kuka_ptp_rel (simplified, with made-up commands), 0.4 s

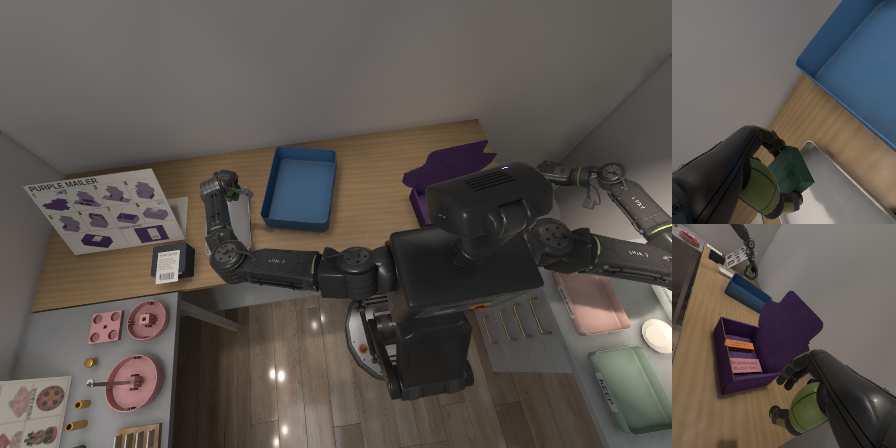R joints 93 114 -105 113 -45 53 106, 300 -410 190, 18 20 -96, 61 75 27, 30, tips 15 25 125, 23 69 125, 6 69 125, -10 40 66, -21 39 59. L joints 60 75 -73 64 95 -37 -33, 514 606 103, 5 24 -97, -97 22 1, 53, tips 15 -12 124, 23 -80 125, 7 -80 125, -10 -41 58, -21 -40 53. Torso joints 459. Base. Camera -154 277 1130, 41 -3 -91, -15 -99 -3

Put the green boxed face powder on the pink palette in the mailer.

R: GRIP(29.3)
L: PTP_REL {A1 1.31, A2 6.97, A3 1.13, A4 19.20, A5 -8.58, A6 -3.35, A7 11.99}
L: GRIP(38.4)
L: SET_ring({ring_x 0.1, ring_y -0.6, ring_z -1.4})
L: SET_little({little_x -0.4, little_y -1.0, little_z -1.8})
